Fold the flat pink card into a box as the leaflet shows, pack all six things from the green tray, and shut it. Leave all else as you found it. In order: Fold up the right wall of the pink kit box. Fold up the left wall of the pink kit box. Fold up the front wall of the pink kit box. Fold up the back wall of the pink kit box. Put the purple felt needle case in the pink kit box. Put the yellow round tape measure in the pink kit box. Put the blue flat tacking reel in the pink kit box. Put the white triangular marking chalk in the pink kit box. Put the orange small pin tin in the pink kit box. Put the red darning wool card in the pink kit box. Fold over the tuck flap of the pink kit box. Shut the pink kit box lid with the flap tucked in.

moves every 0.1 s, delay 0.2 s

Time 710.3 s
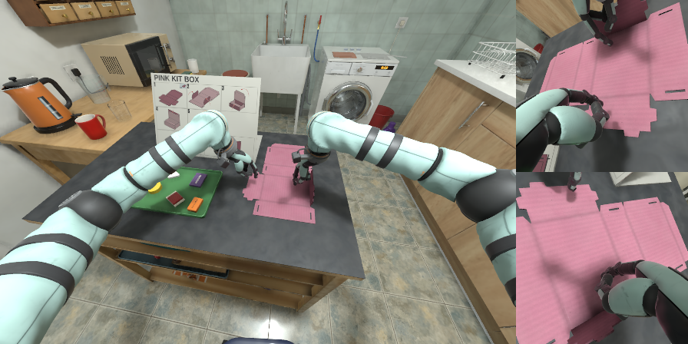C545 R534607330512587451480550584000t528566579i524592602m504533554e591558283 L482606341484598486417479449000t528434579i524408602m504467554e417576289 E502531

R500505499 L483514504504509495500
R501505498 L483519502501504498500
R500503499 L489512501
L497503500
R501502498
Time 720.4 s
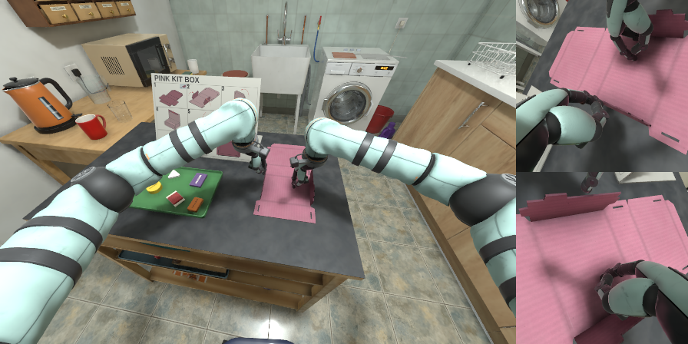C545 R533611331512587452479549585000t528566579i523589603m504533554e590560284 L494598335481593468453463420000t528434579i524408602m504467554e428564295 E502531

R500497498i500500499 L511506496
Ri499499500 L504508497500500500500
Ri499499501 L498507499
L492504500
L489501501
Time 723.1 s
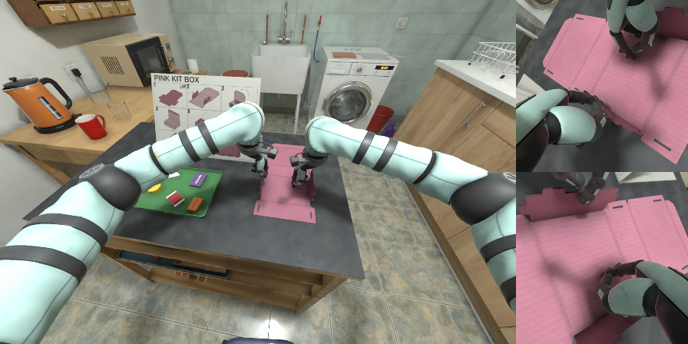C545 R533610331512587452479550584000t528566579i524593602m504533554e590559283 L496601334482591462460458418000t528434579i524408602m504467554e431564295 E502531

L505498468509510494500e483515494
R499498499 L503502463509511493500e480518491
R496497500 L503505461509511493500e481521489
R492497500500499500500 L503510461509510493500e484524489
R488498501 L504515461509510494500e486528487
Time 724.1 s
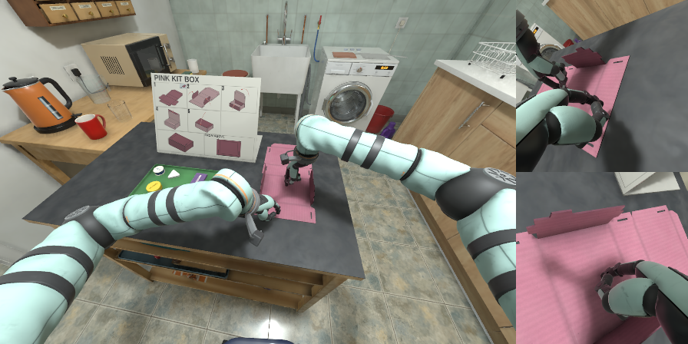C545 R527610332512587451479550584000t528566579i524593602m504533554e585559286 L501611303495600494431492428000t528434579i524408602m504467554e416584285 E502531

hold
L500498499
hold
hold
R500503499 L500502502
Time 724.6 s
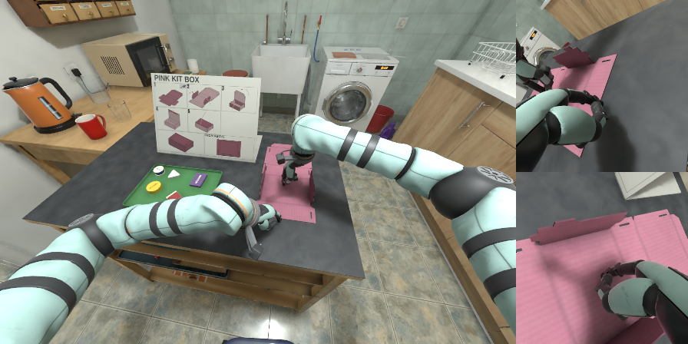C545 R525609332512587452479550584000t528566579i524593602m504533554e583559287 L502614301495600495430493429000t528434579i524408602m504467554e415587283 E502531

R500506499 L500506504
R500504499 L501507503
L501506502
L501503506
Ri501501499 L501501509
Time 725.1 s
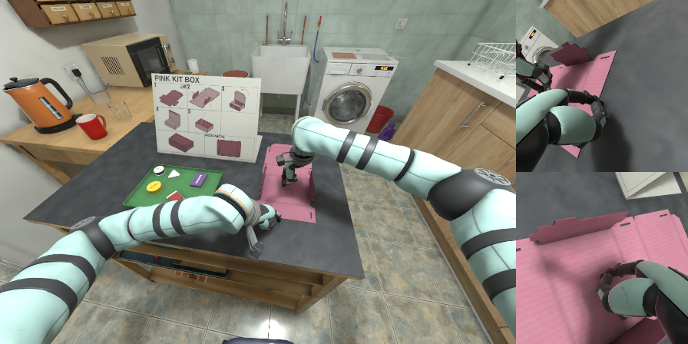C545 R525611333512587453478549585000t528566579i524592602m504533554e583560287 L502617303496600495430493429000t528434579i524408602m504467554e415589283 E502531

Ri501501499 L501501507
Li498498499
hold
Li498496498
L500502501501499501500i497495498
Ri501500500 L499504499507499500500i497494498
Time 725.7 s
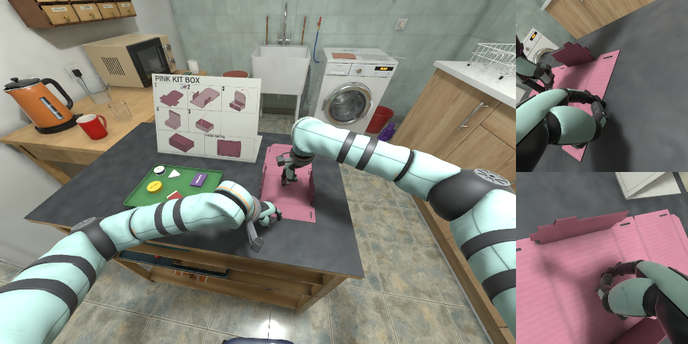C545 R525611333512587453479549585000t528566579i524592602m504533554e583561287 L502617305496600495429494430000t528434579i526411603m504467554e416589283 E502531

R500503498 L499506497514499499500
R500503498 L499507497517499498500i496494498
L500507499518499498500i495494499
L500506500518499498500
Ri502499501 L500505500517499498500
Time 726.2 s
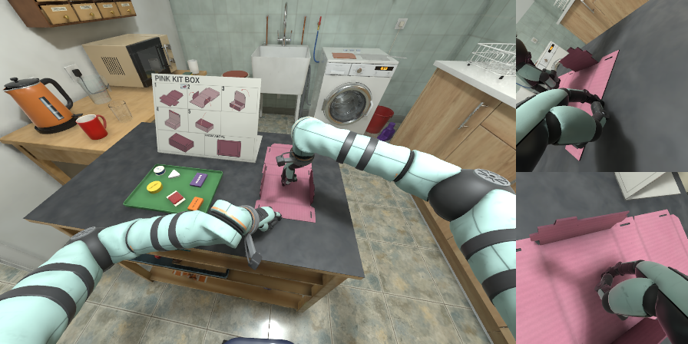C545 R525611333512588453479548585000t528566579i524592602m504533554e583561287 L502619304500599517430512430000t528434579i525409602m504467554e413596277 E502531

L500503501515499499500i497497498
L500500502512499499500i497498499
L500496503507499499500i498497498
L500493504504499499500i498495498
L500490505i498494497
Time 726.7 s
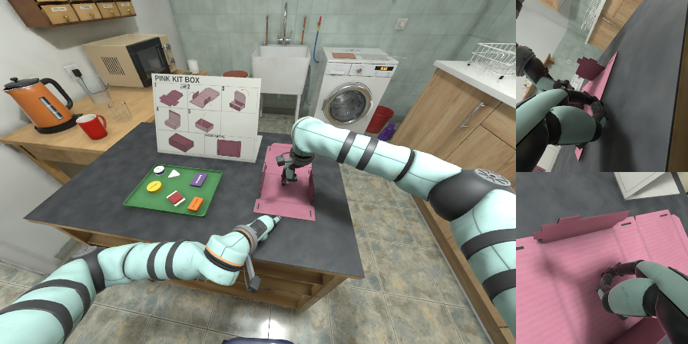C545 R525611333511588453479548585000t528566579i524593602m504533554e583560287 L502621305504590543431533436000t528434579i523409603m504467554e411602272 E502531

L500487505
L501486507i499493497
L502488508
L501492504i502502501
Li502504502
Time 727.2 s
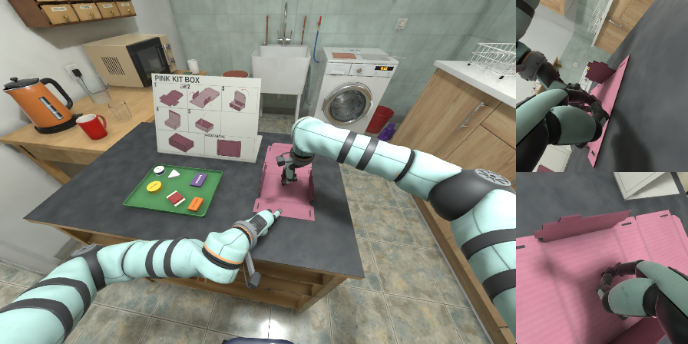C545 R525611333511588453479548585000t528566579i524594602m504533554e583560287 L503616307504589545431535437000t528434579i522404600m504467554e412600273 E502531

L500498499
Ri502497501 Li501502501
R500502497 L500499499499500500500
R500499497 L499499494493500501500
R500496497 L498498488487500503500
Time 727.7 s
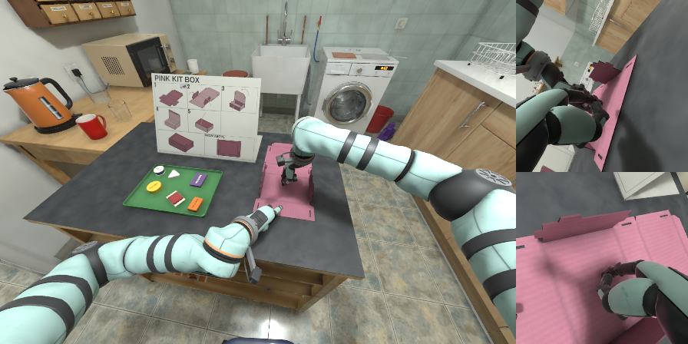C545 R525611333511588453479548585000t528566579i524594602m504533554e583560287 L503614308504589545431535436000t528434579i524407602m504467554e412599274 E502531

Ri501498500 L498497489484501503500e503490509
Ri499500500 L498497492483501503500
R500498499i498502499 L498498495483500503500
L498498498483500503500
L498498501483501503500
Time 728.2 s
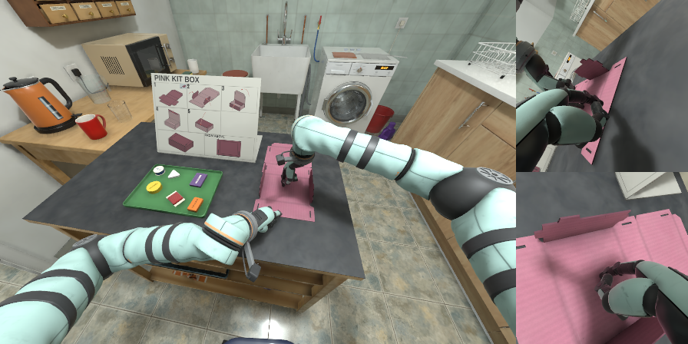C545 R525610332512587452479550584000t528566579i526590602m504533554e583559286 L502614303500597523430517431000t528434579i524407602m504467554e414596277 E502531

L499498501484501503500
L499498500490500502500
hold
hold
R500502499 L501502500
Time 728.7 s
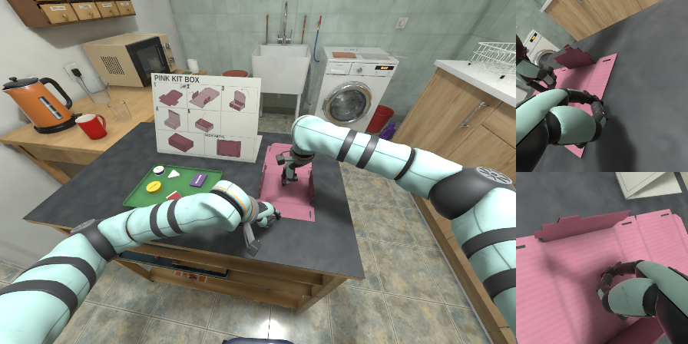C545 R525610332512587452479550584000t528566579i524592602m504533554e583559286 L501614303495600495429493430000t528434579i524407602m504467554e415590282 E502531

R500505499 L501506501
R500504499 L501507501
R500503498i500500501 L500506502
L501503506
Ri501501500 L502501509
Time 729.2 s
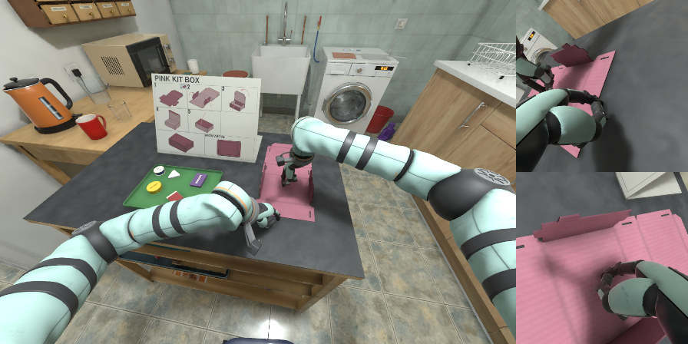C545 R525611333512587453478549585000t528566579i524592602m504533554e583560287 L501617304495600495429493430000t528434579i524407602m504467554e416592281 E502531

L501500507
Ri502501499 Li498498499
Ri502501499
Li497496498
L499502501501499501500
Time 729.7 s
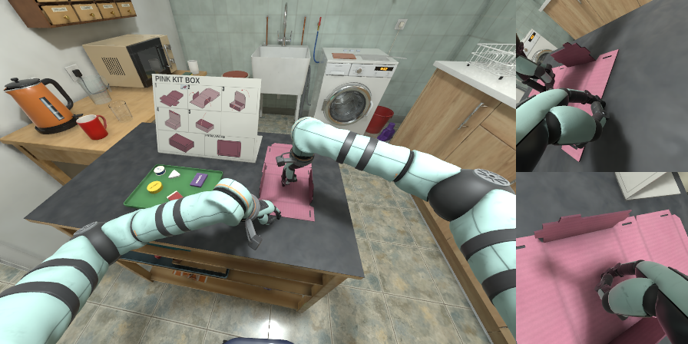C545 R525611333512587453479548585000t528566579i523592602m504533554e583561287 L502617306496600495428494431000t528434579i526411603m504467554e416592282 E502531

L499504499508499500500i497494498
L498506497514499498500i496494499
L498507497517499497500i496495499
Ri502501500 L499507499518499498500i496496499
L500506500518498498500i496496498
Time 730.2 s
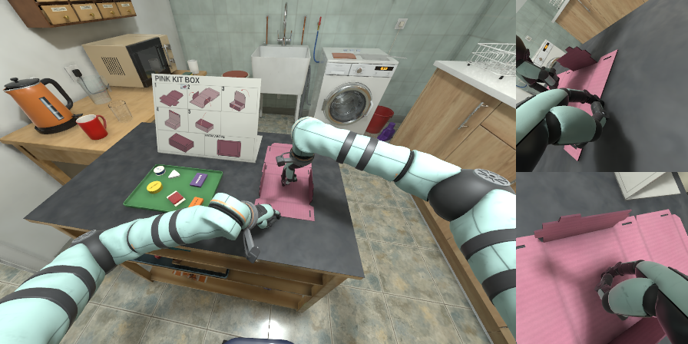C545 R525611333512588453479548585000t528566579i524592602m504533554e583560287 L501619306499599510428507431000t528434579i525409602m504467554e414595279 E502531

L500505501517499498500
L500503501515499498500
Ri502499500 L500500501512499498500
L500496502508499499500
L500492503
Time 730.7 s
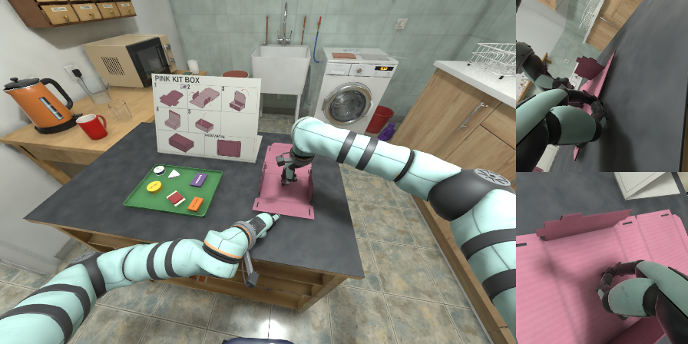C545 R525611333512588453479548585000t528566579i524593602m504533554e583560287 L502621306504591542430532436000t528434579i523408602m504467554e411604269 E502531

Ri502498501 L500490504502500500500i499497499
L500488506
L501487507i500497499
L501488507i500496499
Ri502497501 L501492505
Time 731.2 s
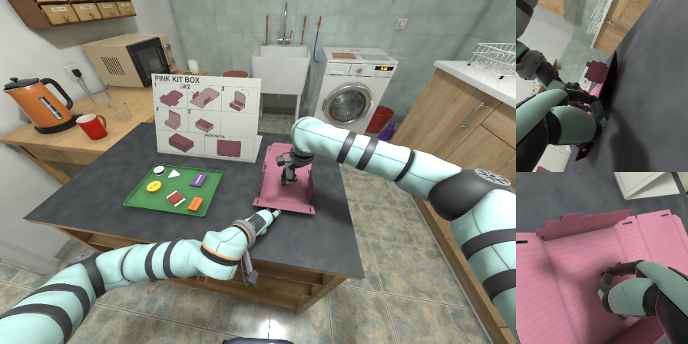C545 R525611333512588453479548585000t528566579i524593602m504533554e583560287 L502617308505589545430535438000t528434579i523408602m504467554e411603270 E502531

L500496503500499500500
hold
Li500498499
L500498501
L500494507497500500500
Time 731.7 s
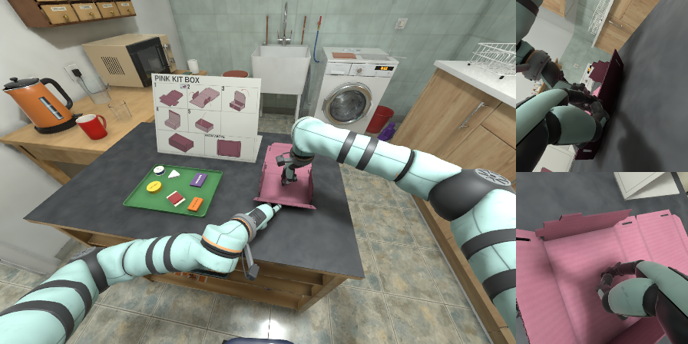C545 R525611333511588453479548585000t528566579i524593602m504533554e583560287 L502614310505589545430535438000t528434579i524406602m504467554e412601272 E502531

Ri502497501 L501490513494500501500i500497499
L503488514491500502500e506482518
L504489511490500502500i499499499
Ri501496501 L504492509491500502500
L503495508493500501500
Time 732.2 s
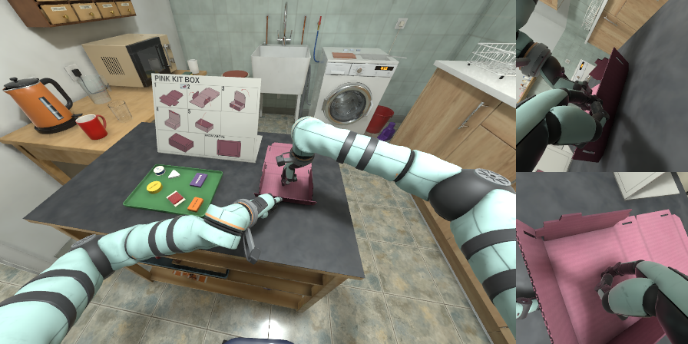C545 R525611333512588453479548585000t528566579i524593602m504533554e583560287 L503610315502594534429526434000t528434579i524407602m504467554e414595278 E502531

R500503497 L501496507496500500500
L500497506
L501498504
L501498504
L500498503i499498500
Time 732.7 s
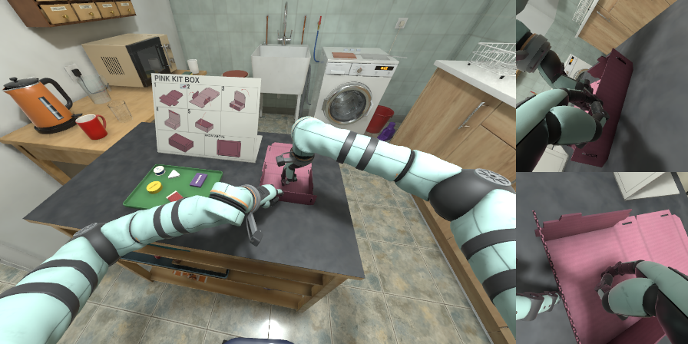C545 R525611333511588453479548585000t528566579i524593601m504533554e583560287 L504609318502596527429520433000t528434579i524407601m504467554e416592281 E502531

Ri501496502 L500499503i499498499
Li498496499
Ri501495502
hold
Li497494498
R502501498 L500499500
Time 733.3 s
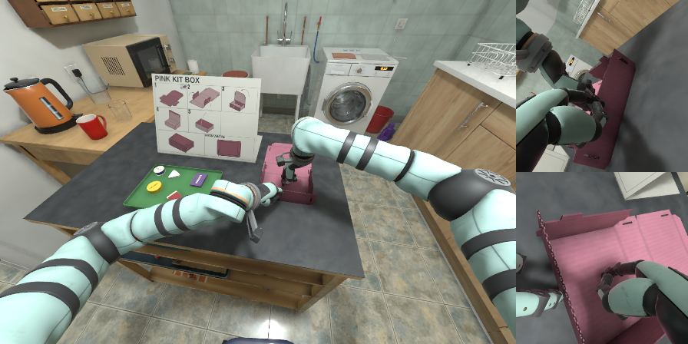C545 R525611333512588453479548585000t528566579i524593602m504533554e583560287 L504609320502596528428521433000t528434579i526410603m504467554e416592282 E502531

R507488498498500500500 L499497496497499501500i496494498
R514472499498501501500 L498494491495499501500i497494497
R519459500499501503500i499502499 L499495491496499501500i500501500
R521456500500501504500i499503499 L500497495i502503501
R522468503500504507500i499503499 L502495498497500502500
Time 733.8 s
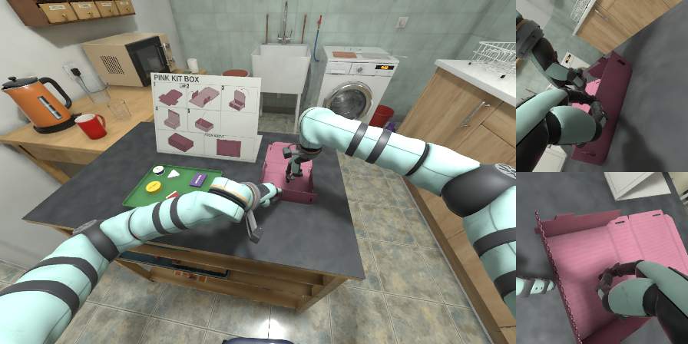C545 R531600333509587452478549585000t528566579i525589603m504533554e588554285 L504608316501597523429516432000t528434579i522404601m504467554e416590281 E502531

R521482507500506511500 L504492499493500504500i501502501
R521492509501506514500 L505491500492500505500
R521496509501507516500 L505491500492500504500
R521498508501507516500i500501500 L505491499492499504500
R520498508502507516500 L505491499492499504500
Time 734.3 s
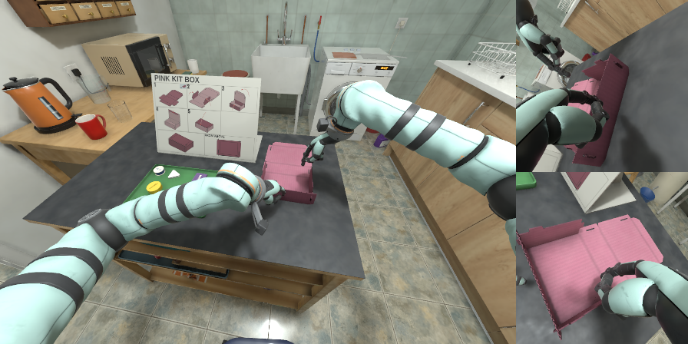C545 R540591336488588453477543587000t528566579i524592602m504533554e597552280 L505605316495599513428505431000t528434579i524407602m504467554e420586285 E502531

R519500509502508516500 L505491499492500504500
R517502508501508516500 L505491499492500504500
R516504507501507516500 L504491500492499504500
R514505506502507515500 L504492500492499505500
R512507505502507515500 L505492500492500504500
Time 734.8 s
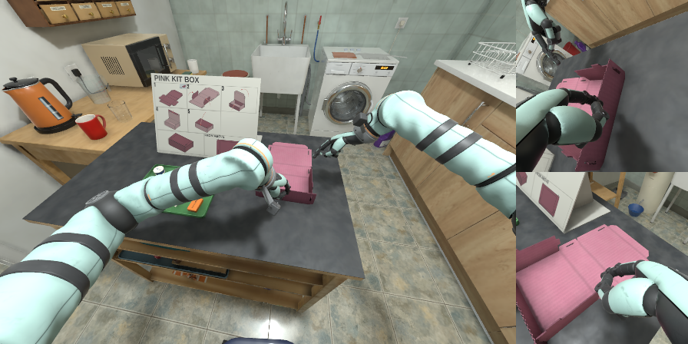C545 R550591342455580460478534591000t528566579i524593602m504533554e606560272 L508601316487599497429489430000t528434579i524408602m504467554e426578291 E502531

R512510505502507516500 L504492500492500504500
R509513504501508516500 L503493501492500504500
R507516502501508516500 L503493501493500504500
R505517502502507516500 L504495502494499503500
R503519501502507516500 L504497504495499502500
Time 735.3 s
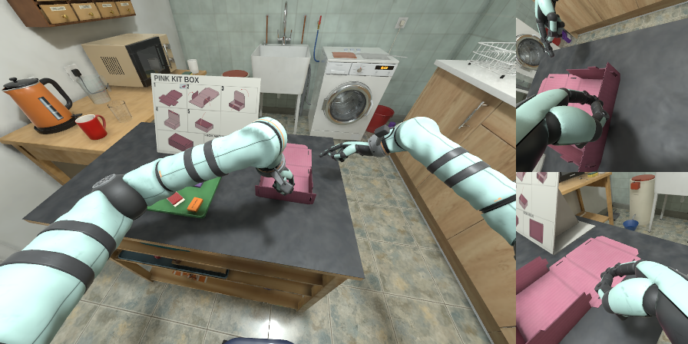C545 R556598346426561471483524596000t528566579i524593602m504533554e611573264 L510597316478596481431470433000t528434579i524408602m504467554e434568295 E502531

R501518500502507516500 L503499505
R499518499501507515500 L501501505
R496523500501506512500 L500500503
R494527501501504509500 L499499500
R495518500500502505500
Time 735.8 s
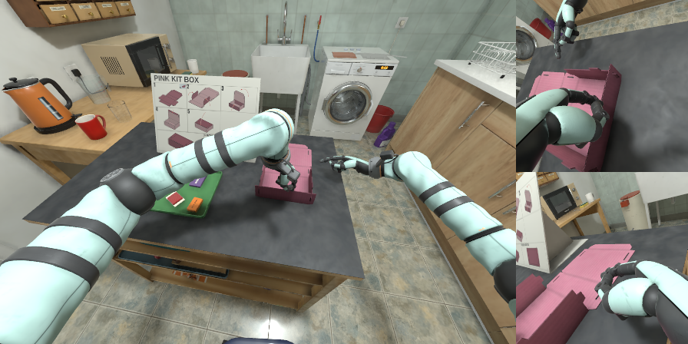C545 R556609347409538483489517598000t528566579i524593602m504533554e608588258 L512597319476594476433466434000t528434579i524408602m504467554e437567295 E502531

R497505499500501501500
hold
hold
hold
hold
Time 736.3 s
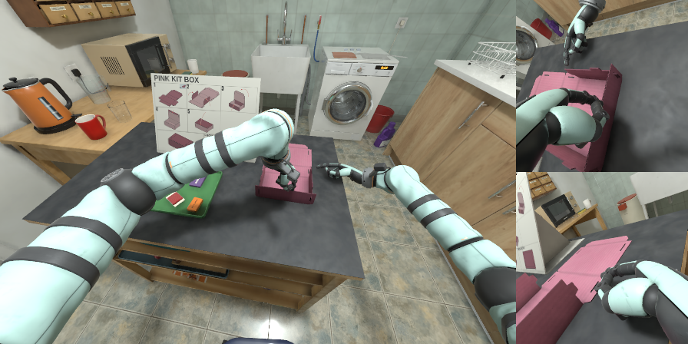C545 R555614347407534485490516598000t528566579i524593602m504533554e606592257 L512597319476594476433466434000t528434579i524408602m504467554e437567295 E502531

hold
R499497499
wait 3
R500498500500501500500 L499501501500501500500
R500498501 L499503503
L499503501500501500500
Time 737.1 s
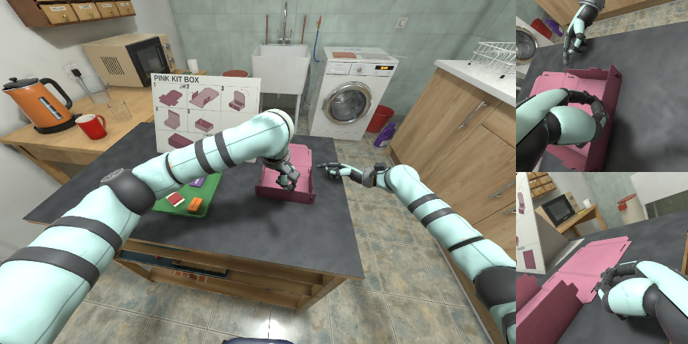C545 R555614348407534485491516598000t528566579i524593602m504533554e606592258 L512597319476594476432466434000t528434579i524408602m504467554e437567295 E502531

L499503499
L499501498
L498500497
R500499499 L498500495
L498500493i501500500
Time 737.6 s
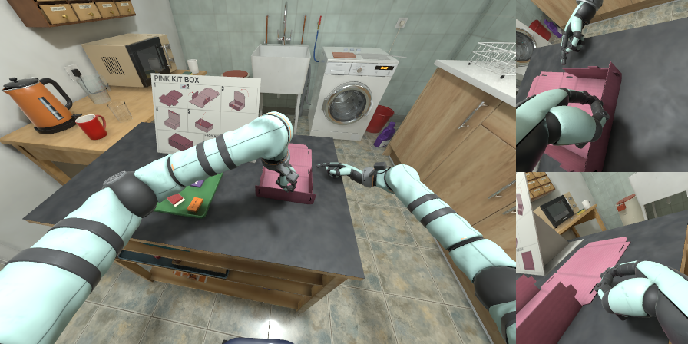C545 R556614348407534486491516598000t528566579i524593602m504533554e606592258 L512599320476594477432466435000t528434579i524407602m504467554e438568295 E502531

R499498499 L498501493
L498501493i501500500
R496498500 L498501494
R493498500 L498500496
R488498501 L498500497
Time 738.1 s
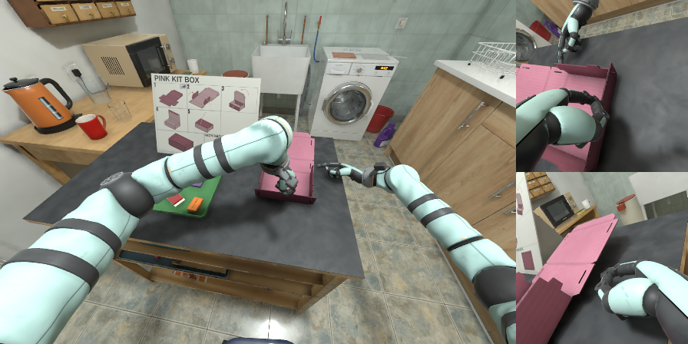C545 R556614348407534486491516598000t528566579i524593602m504533554e606592258 L512600317476594477431467435000t528434579i524408602m504467554e436569295 E502531

R484498502 Li501499499
R483498502
R485498502
R491498501
hold
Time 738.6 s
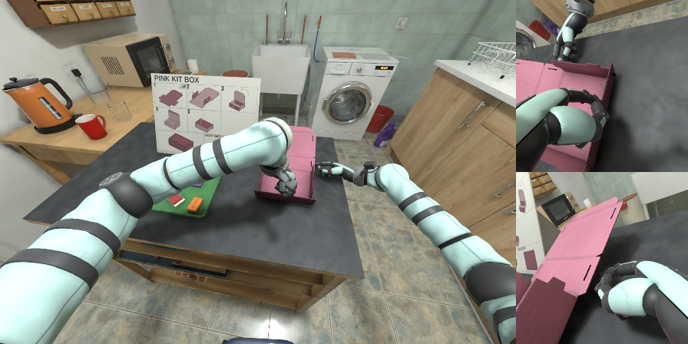C545 R548614350407534486491516598000t528566579i524593602m504533554e603593260 L511600316476594477432466435000t528434579i525408602m504467554e436569295 E502531

L500498501i500499500
L500497503
L500491504i500499500
R499498499 L501484507499499501500
L504484515497495504500
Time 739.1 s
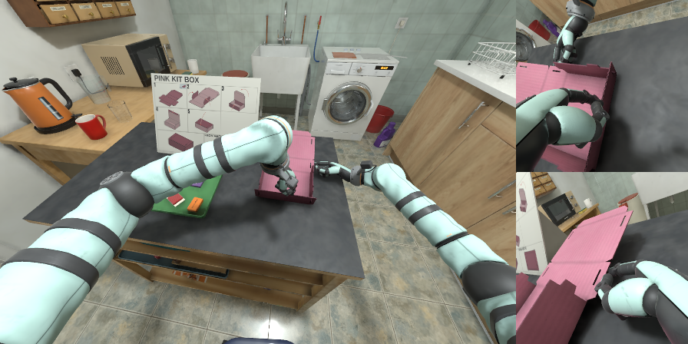C545 R547614350407534486491516598000t528566579i524593602m504533554e603593260 L512598317476594476432466435000t528434579i525407602m504467554e437567295 E502531

L508491523494491506500e531485502
L510505526493489506500
L509518525494489506500
L506523521496493504500i499501500
L503523514498496502500
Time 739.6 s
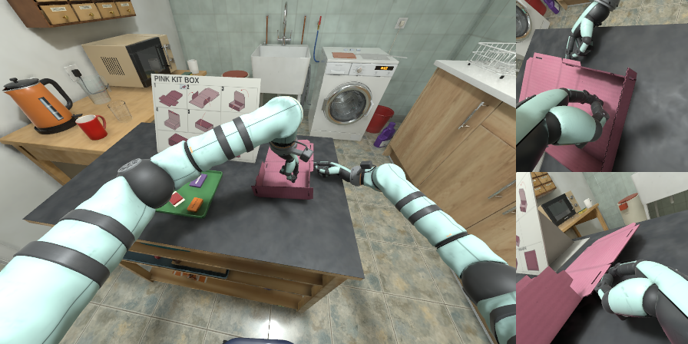C545 R547614350407534486491516598000t528566579i524593602m504533554e603593260 L516599329471588462447452430000t528434579i525407602m504467554e451561295 E502531

L500520507
L499516502
L499512500
L499509499
L498508499
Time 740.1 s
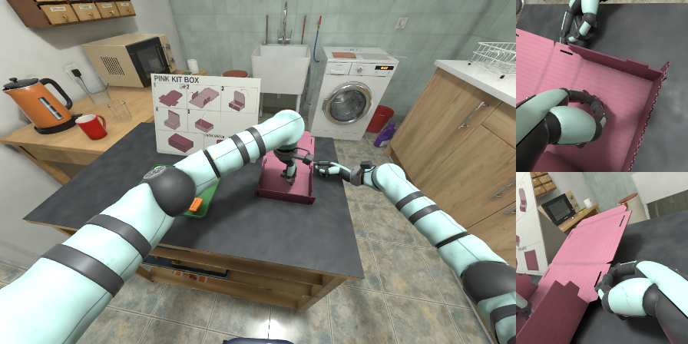C545 R547614350407534486491517598000t528566579i523593602m504533554e603593260 L517609334471587459450450429000t528434579i524409602m504467554e457565293 E502531

Ri502500499 L498507498i501499500
hold
Ri503500499 L498502498
Li501498500
Ri503499500
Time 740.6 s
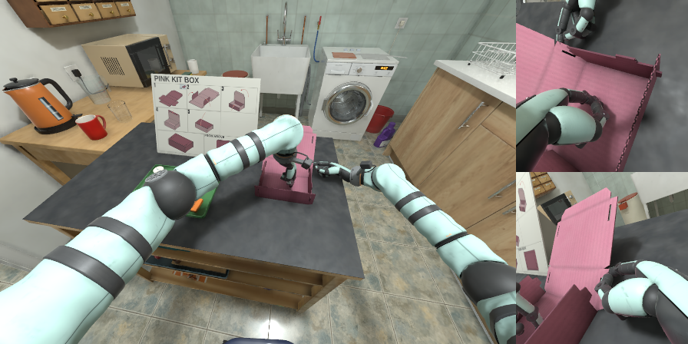C545 R547614350407534486491517598000t528566579i523592601m504533554e603593260 L517611334472587460450451429000t528434579i524409602m504467554e457566293 E502531

Li502497499
hold
Ri502499501
hold
R498494497501497500500
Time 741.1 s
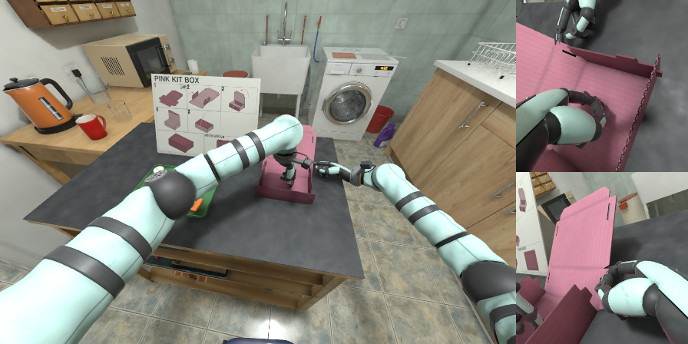C545 R547614350407534486491517598000t528566579i524592602m504533554e603593260 L517611335472587460450451429000t528434579i524409603m504467554e457566293 E502531

R498491496501493500500i501500500 Li501496498
R498490494500491500500
R498490493500491500500
R498490491501492500500 Li502495498
R498492490501494500500
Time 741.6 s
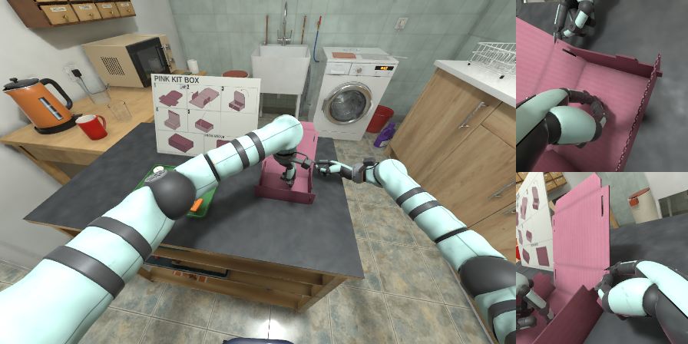C545 R547611348409534475480516597000t528566579i525593602m504533554e602591263 L517611334472587460450451429000t528434579i524409602m504467554e457566293 E502531

R498493491
R498495492i501498501 Li502495498
R498496492 Li502494498
R498497493i500497501
R498497495i500496502
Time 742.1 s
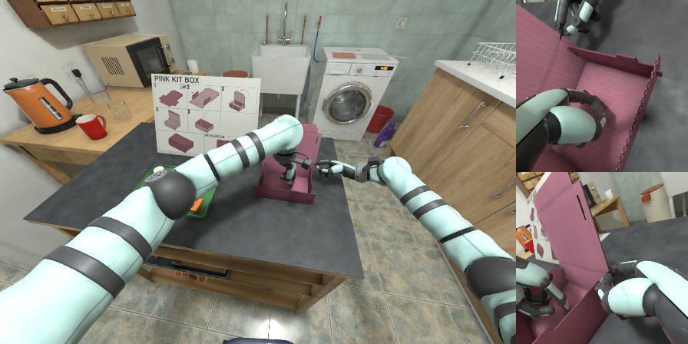C545 R547608343410534471475516596000t528566579i525594601m504533554e605590261 L517611335472587460450451429000t528434579i524409602m504467554e457566293 E502531

R499498496
R499498497 Li501494497
Ri501498501
hold
Li502493497
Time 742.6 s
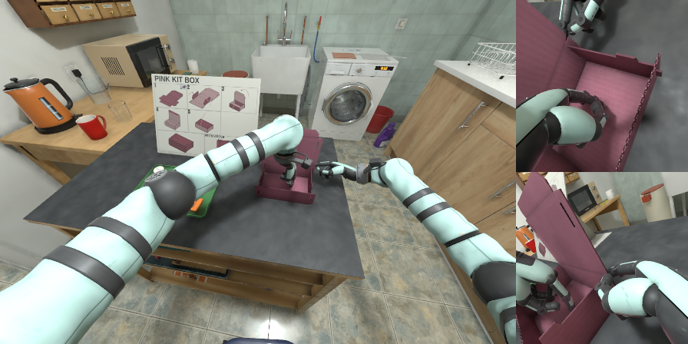C545 R546608342410534471475516596000t528566579i525594602m504533554e606591260 L517611335472587460450451429000t528434579i524409602m504467554e457566293 E502531

L498498498499501500500
R500499503 L495484497500503499500
R500500506i500497500 L492466496501506498500
R499499503500500499500i499500499 L488453495501508497500i499503502
Ri499501499 L484451496501509496500i498505502
L479464499501511495500
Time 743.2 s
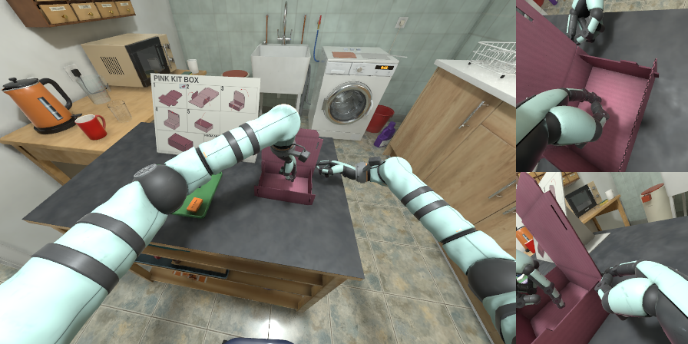C545 R546608343411534471475516595000t528566579i525591603m504533554e604590260 L515601333471588463444453432000t528434579i526402599m504467554e453564294 E502531

L473480502501513494500i499503501
L466493505502515494500
L462500507502516493500
L461502508502517493500
L460502508503517493500
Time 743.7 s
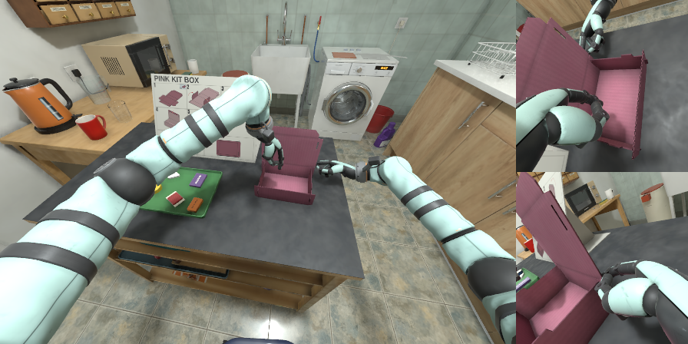C545 R547608343411534471475516595000t528566579i524592602m504533554e604590261 L499589336474593475422464449000t528434579i524408602m504467554e435563296 E502531

L460502507503516493500
L460502507502516493500e479515493
L461502508502516493500e483514493
L461503508503516493500e485510493
L461503508503517493500
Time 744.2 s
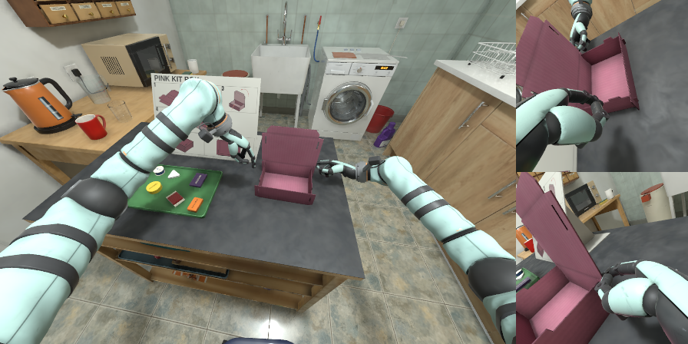C545 R547608343411534471475516596000t528566579i524592602m504533554e605590261 L478591341482597487405479475000t528434579i524408602m504467554e420571291 E502531

L460502507503517493500
L462503507502516494500
L464503507503516494500
L471502505503516493500
L477504504503515493500
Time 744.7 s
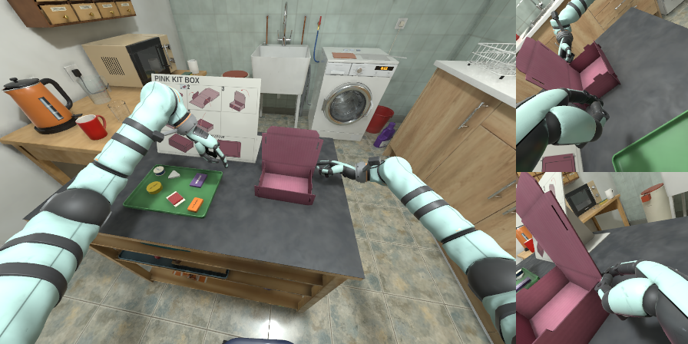C545 R547608343411534471475516596000t528566579i524592602m504533554e605590261 L459593346492600496400492503000t528434579i524408602m504467554e413573289 E502531

L477513504502510496500
L476520504501505499500
L484514502
L495504500
hold
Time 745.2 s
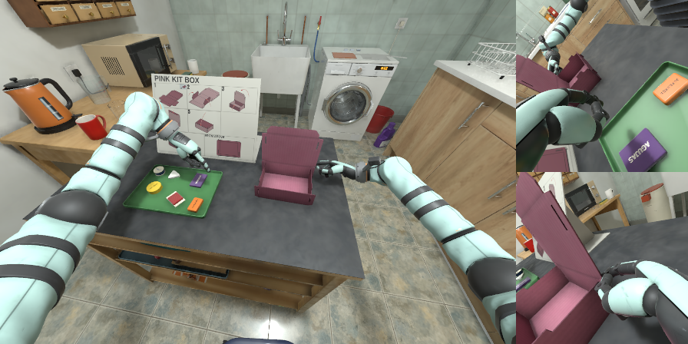C545 R547608343411534471475516596000t528566579i524592602m504533554e605590261 L445601349501600500402501522000t528434579i524408602m504467554e412574288 E502531

hold
L500498498500500500500
hold
R500499499
R501499499
hold
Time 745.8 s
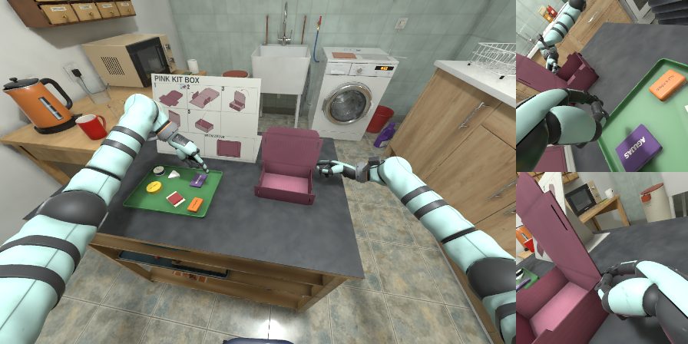C545 R547609343411534471475516596000t528566579i524592602m504533554e605590261 L445601350500600500402500522000t528434579i524408602m504467554e412574288 E502531

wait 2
Lt500502502m500500501
Lt499513513i498501501m500502510
Lt494540526i496502502m500491534
Lt489562523i495503502m499465547
Lt488560511i496503501m499445538
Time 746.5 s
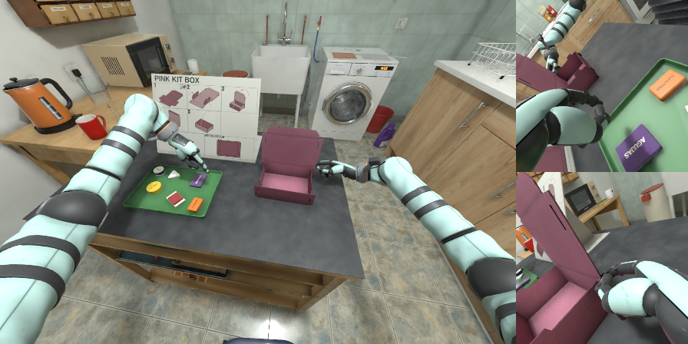C545 R547609343411534471475516596000t528566579i524592602m504533554e605590261 L445601350500600500402500522000t527441587i523408602m504468560e412574288 E502531

Lt490541500m499453518
Lt494520497
Lt497509497m500490499
Lt499504499
hold
